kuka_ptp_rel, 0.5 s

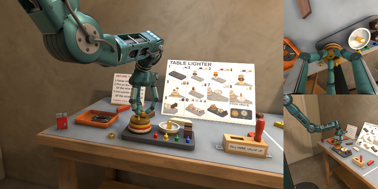R joints 14 27 73 31 -79 121, 555 -71 90, -4 -5 -100, -71 -70 6, 24, tips 0 -20 152, 18 10 151, -18 10 151. Torso joints 833. Base. Camera -19 -307 300, 90 37 -24, 39 -92 4

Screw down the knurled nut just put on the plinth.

PTP_REL {A1 -0.77, A2 13.13, A3 -23.70, A4 -2.55, A5 -25.54, A6 -56.24}
GRIP(27.8)
SET_thumb({thumb_x 0.0, thumb_y -1.6, thumb_z 0.1})
SET_index({index_x 0.2, index_y 0.7, index_z 1.0})
SET_middle({middle_x -0.6, middle_y 1.0, middle_z 1.3})
